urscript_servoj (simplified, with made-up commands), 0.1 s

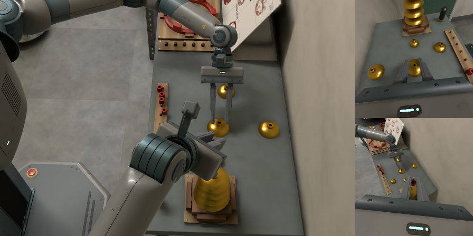R joints 108 50 -81 107 -77 62 7, 645 -131 373, 40 58 -71, 82 -57 0, 17. L joints 74 42 -82 79 -61 61 -65, 690 141 48, 0 -71 -71, -100 0 0, 33. Torso joints 597. Base. Camera 581 -588 1134, -2 56 -83, 100 3 0
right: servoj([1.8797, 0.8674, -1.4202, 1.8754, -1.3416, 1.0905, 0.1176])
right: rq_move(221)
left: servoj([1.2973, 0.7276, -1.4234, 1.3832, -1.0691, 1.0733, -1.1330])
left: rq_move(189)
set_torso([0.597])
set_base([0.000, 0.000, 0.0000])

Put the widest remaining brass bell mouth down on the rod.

right: servoj([1.8828, 0.8133, -1.4291, 1.8331, -1.3570, 1.0825, 0.1305])
right: rq_move(233)
left: servoj([1.2853, 0.7237, -1.4285, 1.3757, -1.0698, 1.0628, -1.1456])
set_base([0.000, 0.000, -0.0001])
